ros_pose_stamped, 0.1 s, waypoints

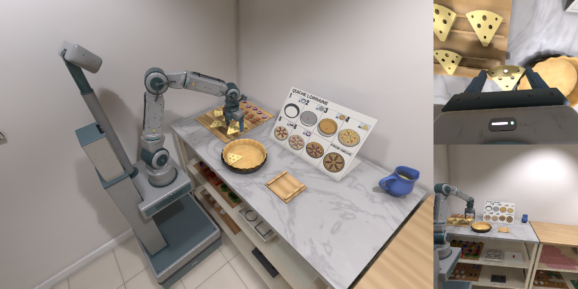R 500 -112 89, 6 3 -100, 18 -98 -2, 87. Base. Camera -109 -882 820, 40 64 -65, 80 -60 -10
pose: {position: {x: 0.5000, y: -0.1116, z: 0.0892}, orientation: {x: -0.996, y: -0.088, z: -0.031, w: 0.012}}
gripper: {position: 0.0867}
base: {forward: 0.0000, left: 0.0000, turn_left: 0.000}

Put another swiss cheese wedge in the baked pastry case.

pose: {position: {x: 0.4933, y: -0.1854, z: 0.0913}, orientation: {x: -0.979, y: -0.189, z: -0.068, w: 0.019}}
gripper: {position: 0.0837}
base: {forward: -0.0002, left: 0.0000, turn_left: 0.000}
